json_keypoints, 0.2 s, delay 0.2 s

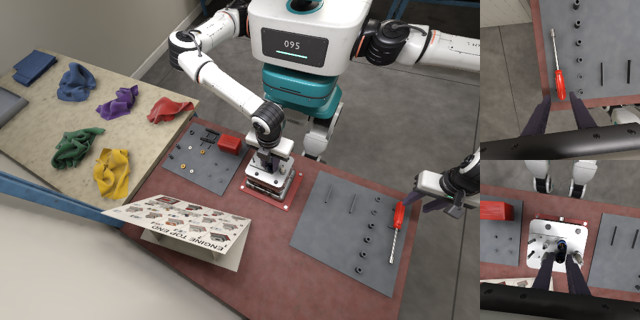R 431 54 186, 0 0 -100, 0 100 0, 26. L 342 507 122, 0 0 -100, 5 -100 0, 44. Base. Camera 724 209 866, -35 -34 -88, -47 87 -15
{"right": {"points": [431.2, 53.9, 306.1, 431.1, 30.4, 186.1, 431.1, 76.8, 186.0]}, "left": {"points": [341.6, 506.8, 241.7, 343.5, 474.8, 121.7, 340.2, 538.6, 121.7]}, "base": [0.0, 0.0, 0.000]}

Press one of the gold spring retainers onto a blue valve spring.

{"right": {"points": [431.2, 54.0, 329.6, 431.0, 30.4, 209.7, 431.0, 76.8, 209.6]}, "base": [0.1, 0.1, 0.000]}
